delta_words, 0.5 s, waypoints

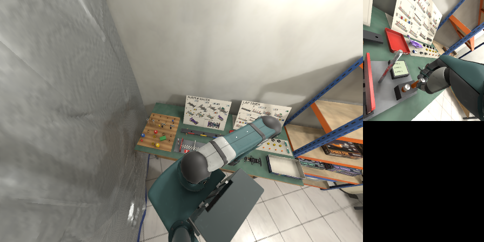R 439 971 339, 10 99 7, 90 -12 43, 5, tips 14 38 124, 23 58 125, 6 57 125. Base. Camera 1053, 0 81 59, 100 0 0

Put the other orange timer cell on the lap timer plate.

R right 2 down 2 tipaway 0 close 5t500511496i499494498m500494497 B500500500
